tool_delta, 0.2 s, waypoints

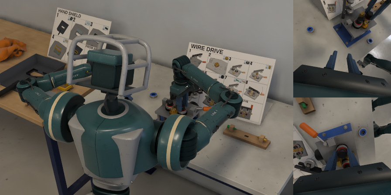R 88 1136 1615, 0 100 -1, -65 -1 -76, 32. L -144 1113 1679, 57 82 8, 14 -1 -99, 32. Base. Camera 1268, -3 56 83, 100 6 0

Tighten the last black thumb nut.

R500500497500500499510 L500500500 B500500500
